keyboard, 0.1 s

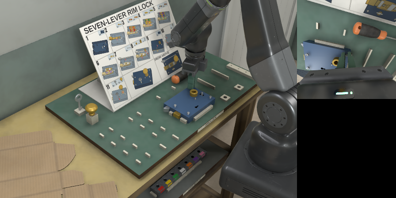R 172 813 1147, 0 100 0, 42 0 91, 8. Base. Camera 1694, 1 61 79, 100 -2 0

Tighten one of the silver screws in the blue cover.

> e13 x8
